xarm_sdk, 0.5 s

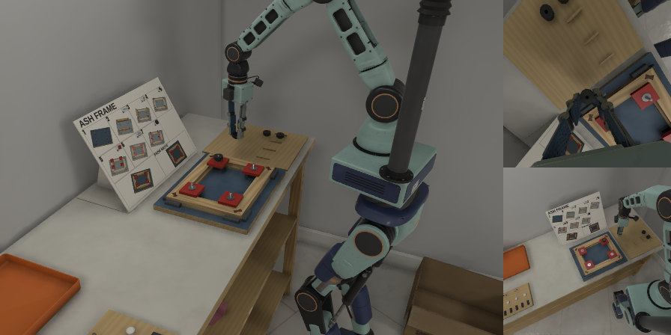R 503 93 103, 1 -1 -100, -99 14 -1, 29. Base. Camera -371 1191 772, 51 -70 -50, -80 -61 4
arm.set_servo_cartesian([502.8, 92.8, 102.6, -179.4, -0.3, -98.0])
arm.set_gripper_position(181)
base.move(0.0, 0.0, 0.0)

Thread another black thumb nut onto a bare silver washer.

arm.set_servo_cartesian([438.0, 127.0, 102.2, -180.2, -0.4, -45.5])
arm.set_gripper_position(129)
base.move(-0.1, 0.1, 0.0)
